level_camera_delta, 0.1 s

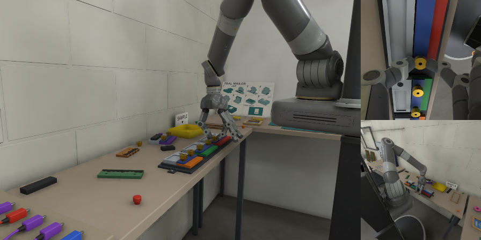R 148 233 1006, 5 100 -2, 90 -6 -43, 16, tips 0 -22 175, 30 102 174, 0 18 177, -30 95 176. Base. Camera 1085, 0 17 99, 100 -1 0

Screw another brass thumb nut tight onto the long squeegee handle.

R501499500500512500485t500526488i500506495m500461478r500500500 B500500500
